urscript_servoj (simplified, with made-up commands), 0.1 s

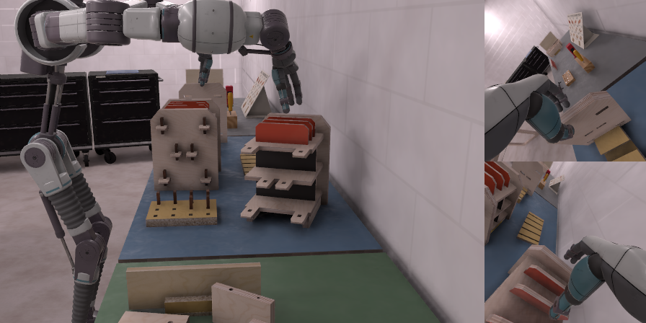R joints 108 60 -99 62 129 -64 -80, 805 -527 336, 20 -4 -98, 37 93 3, 112, tips 21 -8 153, 34 124 154, 9 124 154. L joints 129 56 -125 118 84 -108 142, 537 381 307, -20 0 -98, -1 -100 0, 42, tips 21 -27 153, 34 -89 154, 9 -89 154. Torso joints 542. Base. Camera 549 -2011 565, 7 96 -26, 100 -7 -1
right: servoj([1.8904, 1.0477, -1.7361, 1.0790, 2.2587, -1.1225, -1.3885])
right: rq_move(15)
right: set_thumb([0.021, -0.008, 0.153])
right: set_index([0.034, 0.124, 0.154])
right: set_middle([0.009, 0.124, 0.154])
left: servoj([2.2507, 0.9856, -2.1882, 2.0574, 1.4686, -1.8909, 2.4713])
left: rq_move(165)
left: set_thumb([0.021, -0.027, 0.153])
left: set_index([0.034, -0.089, 0.154])
left: set_middle([0.009, -0.089, 0.154])
set_torso([0.542])
set_base([0.000, 0.000, 0.0000])

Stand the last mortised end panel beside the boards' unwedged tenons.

right: servoj([1.8916, 1.0489, -1.7355, 1.0799, 2.2588, -1.1228, -1.3885])
right: rq_move(16)
right: set_index([0.034, 0.124, 0.155])
right: set_middle([0.009, 0.125, 0.154])
left: servoj([2.2217, 0.9781, -2.2100, 2.0528, 1.4479, -1.8586, 2.4847])
left: set_middle([0.010, -0.089, 0.155])
set_base([0.000, 0.000, 0.0001])
